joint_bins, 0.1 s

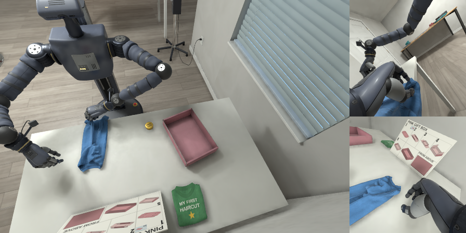R joints 71 42 -60 83 83 -63 13, 639 -160 879, -11 29 -95, 89 45 3, 11, tips 15 29 124, 15 65 125, 6 43 75, -10 40 66, -22 39 60. L joints 91 42 -116 123 30 -2 47, 392 -38 816, 7 -49 -87, -13 86 -49, 12, tips 15 -28 124, 15 -66 125, 7 -43 74, -10 -41 65, -21 -39 60. Torso joints 557. Base. Camera 1004 294 1677, -50 17 -85, 24 97 5

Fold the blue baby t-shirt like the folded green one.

128 128 128 128 128 128 128 29 128 128 128 128 128 128 128 128 128 128 128 128 128 128 128 138 127 124 131 133 124 132 32 128 128 128 128 128 128 128 128 128 128 128 128 128 128 128 128 128 128 128
